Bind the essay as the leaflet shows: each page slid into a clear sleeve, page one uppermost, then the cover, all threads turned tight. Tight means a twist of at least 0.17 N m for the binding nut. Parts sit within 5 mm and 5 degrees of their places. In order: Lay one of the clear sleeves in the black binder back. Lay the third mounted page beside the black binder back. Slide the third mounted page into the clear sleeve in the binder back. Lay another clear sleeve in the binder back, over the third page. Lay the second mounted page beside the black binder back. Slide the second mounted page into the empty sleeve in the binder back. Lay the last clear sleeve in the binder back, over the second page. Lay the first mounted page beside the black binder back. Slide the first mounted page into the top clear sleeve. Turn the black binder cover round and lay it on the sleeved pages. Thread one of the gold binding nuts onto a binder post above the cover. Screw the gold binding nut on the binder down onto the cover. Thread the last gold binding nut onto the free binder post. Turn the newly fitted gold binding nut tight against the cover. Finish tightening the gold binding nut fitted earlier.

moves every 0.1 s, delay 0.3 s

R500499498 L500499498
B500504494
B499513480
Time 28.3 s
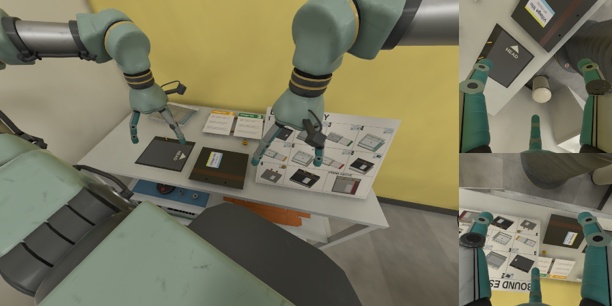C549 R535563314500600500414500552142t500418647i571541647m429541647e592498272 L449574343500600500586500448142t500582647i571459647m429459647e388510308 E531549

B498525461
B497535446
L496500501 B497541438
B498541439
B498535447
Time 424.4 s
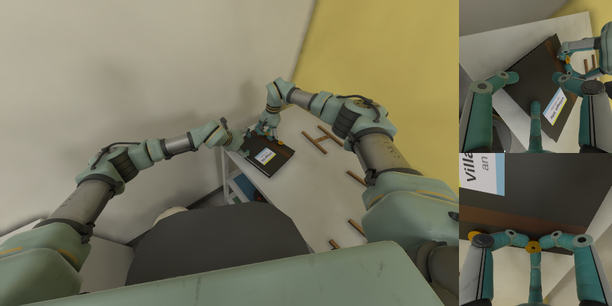C551 R548629386500600500459500591017t500480632i513507631m487508631e585558327 L518622366551571548552430548064t500540646i534480647m465480646e425581308 E492551

Rt500494500i507504500m493503500
Rt500496501i508504501m492504501
Rt500499501m494503501
Ri503502501m497501501 Lm498492502
hold
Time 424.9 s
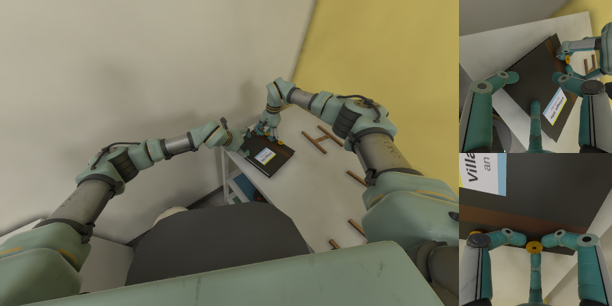C551 R548629386500600500459500591029t500474632i518511631m482511631e586558327 L518622366551571548552430548064t500540646i535480647m465480646e425581308 E492551

R500498499
R500496499
R499495499500487500500 Li502493501
R499496499500464500500 Lm497491501
R499498498500441500500
R499499498500428500500
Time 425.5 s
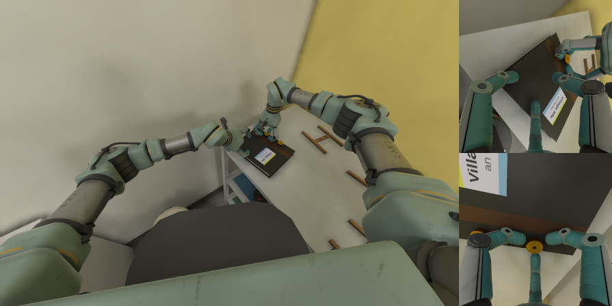C551 R548628386500600500458500591036t500474632i523513632m477513633e586558327 L518622366552571548552430548064t500540646i535480647m466480647e425581308 E492551

R499498498500423500500
R499498498500422500500 Lm496491501
R499498498500421500500
R499499498500421500500
R500499498500421500500
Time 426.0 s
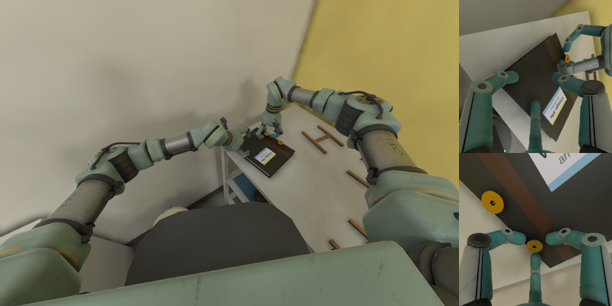C551 R548628386500600500404500530036t500474632i523513632m477513633e586555328 L518622366552571548552430548064t500540646i535480647m466480647e424581308 E492551

R500499498500421500500 Li502493501
R501498498500421500500 Lm496491500
R501499498500421500500 Li501493501
R501499498500421499500
R501499499500422500500
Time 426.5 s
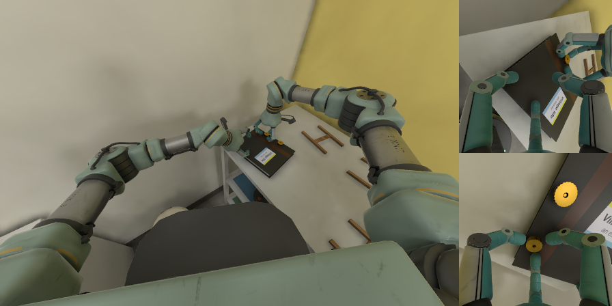C551 R548628385500600500431500428036t500474632i523513632m477513633e586552328 L518622366552571548552430548064t500540646i535480647m466480647e424581308 E492551

R501498499500422500500 Lm497492501
R501499499500422500500
R501499500500421500500 Li502493501
R500499500500421500500
R500498501500421500500
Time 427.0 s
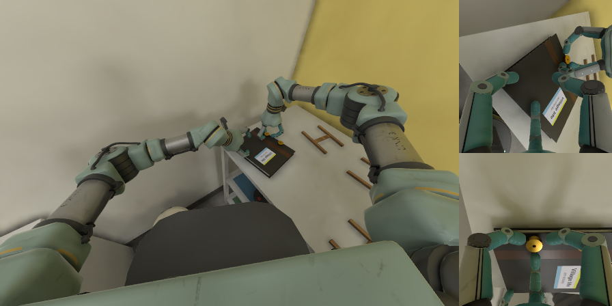C551 R549628385500600500533500406036t500474632i523513632m477513633e585549328 L518622367551571548552430548064t500540646i534480647m465480646e425581308 E492551

R500498500500421500500
R500499500500421500500
R500499500500421500500
R499499500500421500500
R499498501500421500500
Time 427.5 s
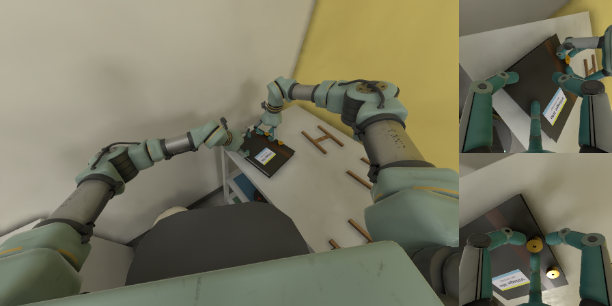C551 R549628386500600500599500488036t500474632i523513632m477513633e585547329 L518622367551571548552430548064t500540646i534480647m465480646e425581308 E492551

R498498500500421500500 Lm498492501
R498499500500421500500 Li503493500
R498499499500435500500
R499499499500458500500
Lm498492502
